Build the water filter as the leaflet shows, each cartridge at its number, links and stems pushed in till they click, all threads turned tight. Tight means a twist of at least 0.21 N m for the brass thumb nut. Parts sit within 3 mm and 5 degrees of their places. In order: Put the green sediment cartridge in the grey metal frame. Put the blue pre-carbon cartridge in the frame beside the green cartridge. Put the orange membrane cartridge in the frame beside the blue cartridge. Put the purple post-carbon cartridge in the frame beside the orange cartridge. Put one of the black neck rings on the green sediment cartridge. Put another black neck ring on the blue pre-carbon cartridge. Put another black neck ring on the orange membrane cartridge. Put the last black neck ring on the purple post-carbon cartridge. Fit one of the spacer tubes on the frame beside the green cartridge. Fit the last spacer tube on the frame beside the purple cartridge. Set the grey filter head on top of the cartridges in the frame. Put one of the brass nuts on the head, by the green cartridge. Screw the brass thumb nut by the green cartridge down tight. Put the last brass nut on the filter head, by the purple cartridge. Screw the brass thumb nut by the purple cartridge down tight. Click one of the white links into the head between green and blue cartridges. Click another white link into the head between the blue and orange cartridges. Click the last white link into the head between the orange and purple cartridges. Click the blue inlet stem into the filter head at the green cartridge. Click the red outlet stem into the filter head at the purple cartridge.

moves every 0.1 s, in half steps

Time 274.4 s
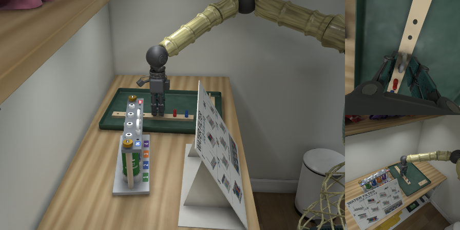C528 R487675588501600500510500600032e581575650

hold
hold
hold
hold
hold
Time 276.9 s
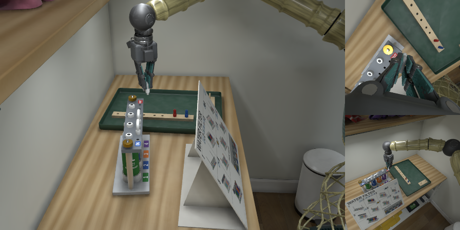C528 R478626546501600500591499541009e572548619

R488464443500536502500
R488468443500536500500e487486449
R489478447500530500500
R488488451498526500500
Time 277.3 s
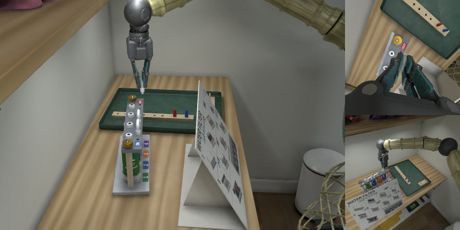C528 R475620535501600500598499520009e569544607

R489504455498522500500
R491520459500518500500
R494538471500512500500e485518475
R496550482500506500500e485524489
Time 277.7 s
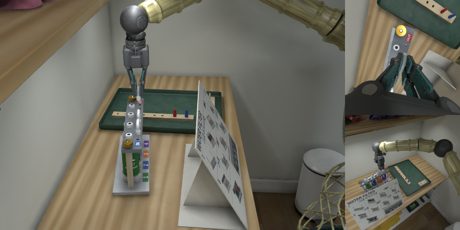C528 R473626526501600500600499506009e566545599

R498542492e491520498
R502526498
R502516500
R502508500
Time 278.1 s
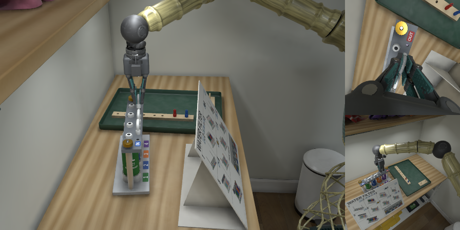C528 R473631526501600500600499506009e565548599

hold
R500500500
hold
hold
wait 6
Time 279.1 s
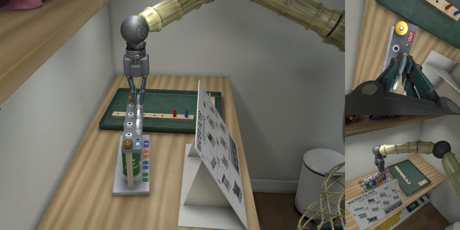C528 R473632526501600500600499506009e565548599

R501500496
R502502491
R504504489
R503508493
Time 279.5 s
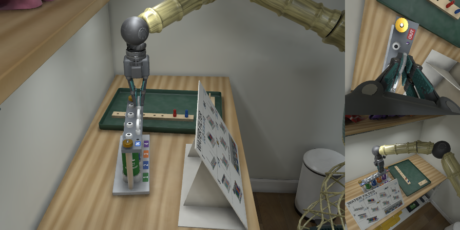C528 R474632524501600500600499506009e565548598

R502510498
R500510500
R500510500
R502510500
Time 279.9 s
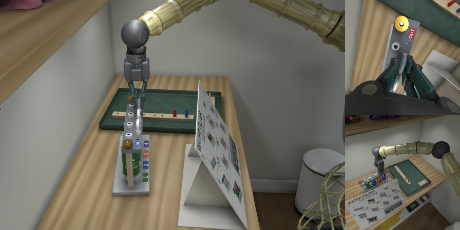C528 R474635524501600500600499506009e564549598

R502508500
hold
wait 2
R500500500
R500504500
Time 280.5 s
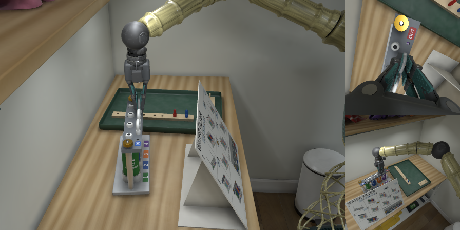C528 R474636524501600500600499506009e564549598

R500508500
R500512500e497510505
R500518500
R500522500
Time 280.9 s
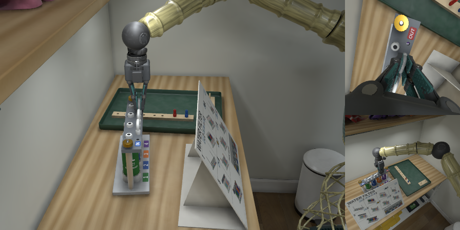C528 R474636524500600500600500506009e564550598

R500526500
R500532500
R500536500
R500540500
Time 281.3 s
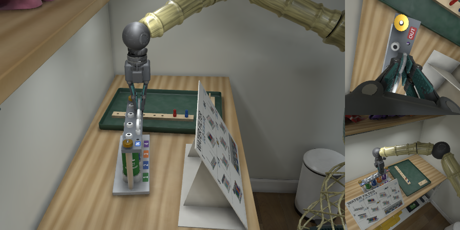C528 R474636524500600500600500505009e564550598

R498504500
hold
R498504500500500500500
hold
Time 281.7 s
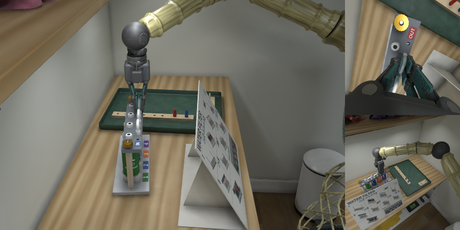C528 R474636524500600500600500506009e564550598

hold
hold
R500498500
R500494500
hold
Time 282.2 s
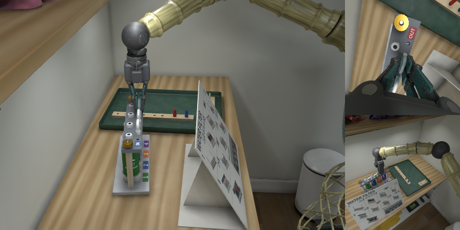C528 R474636524501600500600499506009e564549598

hold
R502498500
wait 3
R502498500500500500511
hold
hold
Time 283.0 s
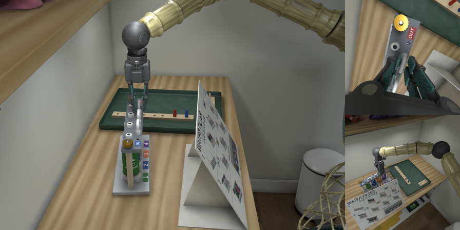C528 R474636524500600500600500505020e564549598

hold
R500496500
R498480500
R500462500
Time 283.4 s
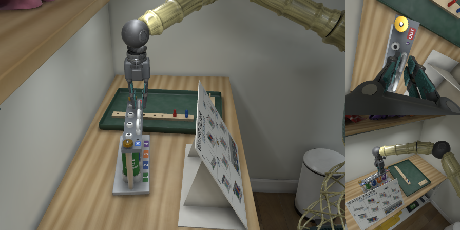C528 R474633524500600500600500506020e565548598

R502446502e511480502
R508446511500502500512e513478512
R519462531e519476533
R533486550500500500500e525480554
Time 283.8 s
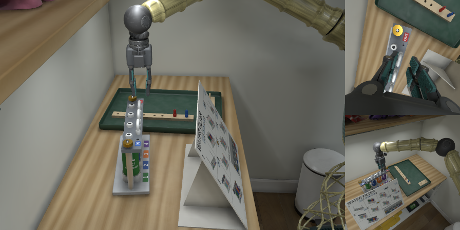C528 R477624529500600500600500505032e568543601

R547512570e532486575
R554524581e536490584
R559530586e539494590
R558530584e543498587
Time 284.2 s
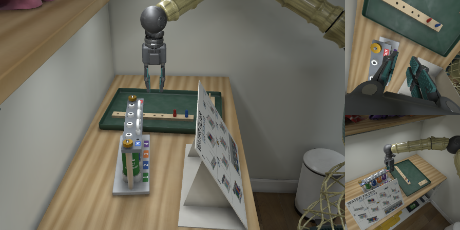C528 R488629546500600500600500505032e576541619

R559532586e544502585
R557532586e546504582
R557532588e547506580
R557534586e551510579
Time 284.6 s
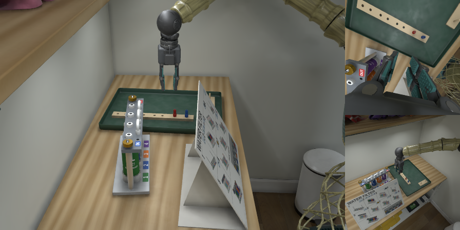C528 R501636565500600499600500505032e586541638

R556538582e550516575
R555544580e548520572
R548550572e542524563
R542560563e533528552
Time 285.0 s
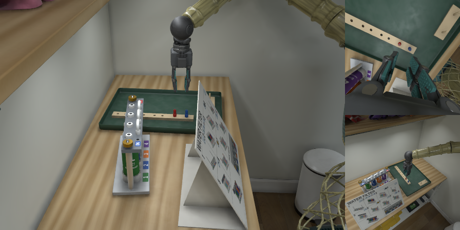C528 R512647581500600499600500505032e597545653

R533566550e520530539
R523568534e509528525
R516566519e499526513
R508560511e491522504
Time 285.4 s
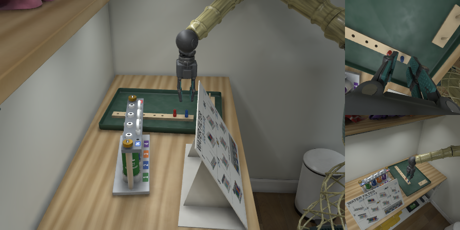C528 R516661588500600499600500505032e599552659

R503540504e490514500
R500524500e494510499
R502510498
R502504500
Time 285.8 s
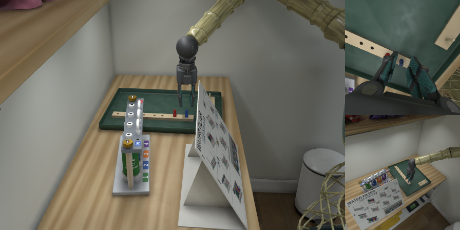C528 R517666589500600499600500505032e598554659

R500502500
hold
hold
hold
R502506498
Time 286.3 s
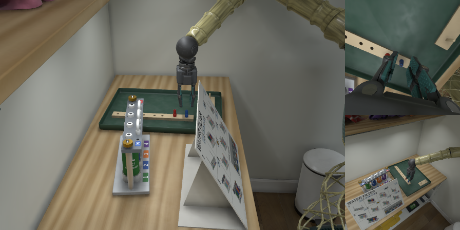C528 R517666589500600499600500505032e598554659

R502516498500498500500
R502526498
R502530498
R502526498
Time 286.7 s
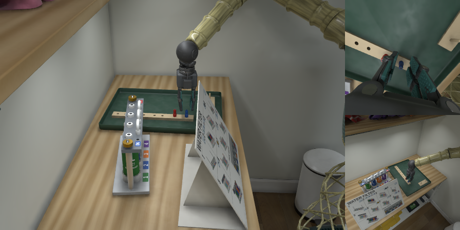C528 R517671588501600499600500506032e596556658

R500518498e494512501
R500508500
hold
hold
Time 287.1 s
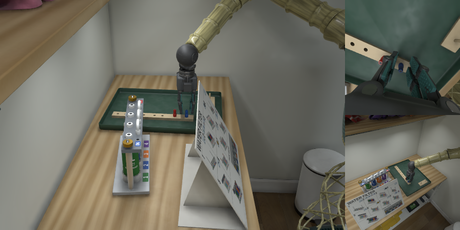C528 R517674589500600499600500506032e595557658

R500498498500500500468
hold
hold
hold
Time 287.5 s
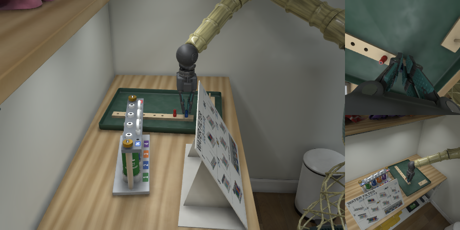C528 R517674588500600499600500506010e595557658

hold
hold
R502486500
R502472498
R499450496
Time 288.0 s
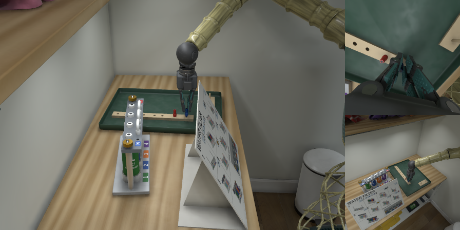C528 R517671588500600499600500506010e596556659

R498436492e517476503
R495422485e514474499
R491420475e506470489
R484420462e497464476
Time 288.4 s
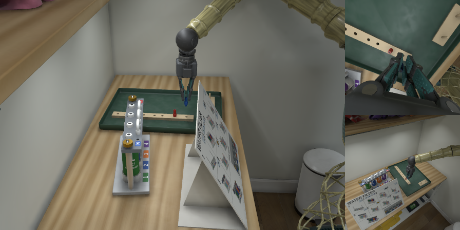C528 R516656585500600499600500506010e599550658

R484428452e489466468
R478432441e479468459
R473436430e471468449
R469444421e465470440
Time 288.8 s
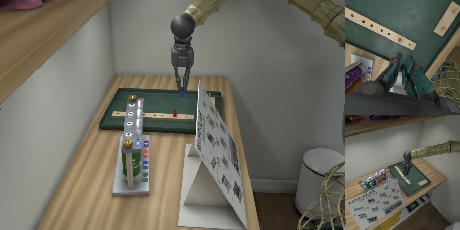C528 R512642575500600499600500506010e595543649

R466448413e462474432
R464454407e458478427
R464462405e458482423
R461466402e457486421
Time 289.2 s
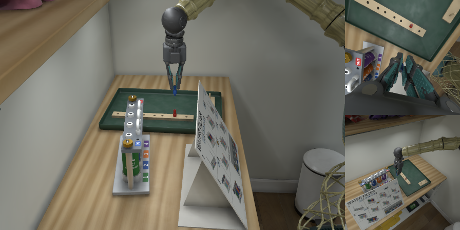C528 R504632557501600500600499506010e586538633

R461468402500500502500e457490419
R461468400e460492416
R461470400e462496414
R461468400e465498411
